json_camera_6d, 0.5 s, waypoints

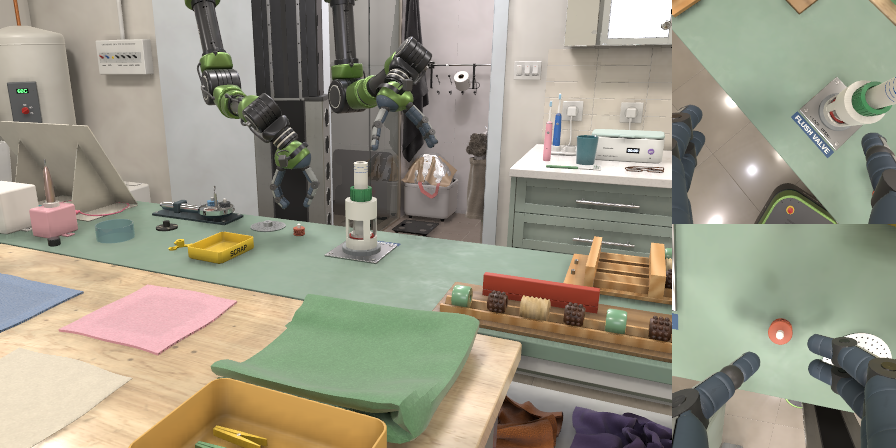R -102 -57 1531, 5 97 23, -99 1 17, 39, tips 0 -29 146, 12 28 147, -12 27 146. L 161 -195 1444, 17 96 -21, -95 11 -28, 126, tips 0 75 145, 12 -74 147, -12 -74 147. Base. Camera 465, -2 -96 -28
{"right": {"position": [-0.102, -0.057, 1.531], "rotation": [-0.162, 0.234, -0.959, -0.986, 0.009, 0.168], "gripper": 0.039, "thumb": [0.000, -0.029, 0.146], "index": [0.012, 0.028, 0.147], "middle": [-0.012, 0.027, 0.146]}, "left": {"position": [0.161, -0.195, 1.444], "rotation": [0.247, -0.246, -0.937, -0.954, 0.106, -0.279], "gripper": 0.126, "thumb": [0.000, 0.075, 0.145], "index": [0.012, -0.074, 0.147], "middle": [-0.012, -0.074, 0.147]}, "base": [0.000, 0.000, 0.000]}

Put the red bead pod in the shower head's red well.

{"right": {"position": [-0.093, -0.037, 1.530], "rotation": [-0.154, 0.283, -0.947, -0.988, -0.026, 0.153], "gripper": 0.039, "thumb": [0.000, -0.028, 0.146], "index": [0.012, 0.027, 0.147], "middle": [-0.012, 0.027, 0.146]}, "left": {"position": [0.161, -0.196, 1.445], "rotation": [0.246, -0.247, -0.937, -0.954, 0.106, -0.279], "gripper": 0.126, "thumb": [0.000, 0.075, 0.145], "index": [0.012, -0.074, 0.147], "middle": [-0.012, -0.074, 0.147]}, "base": [0.000, 0.000, 0.000]}
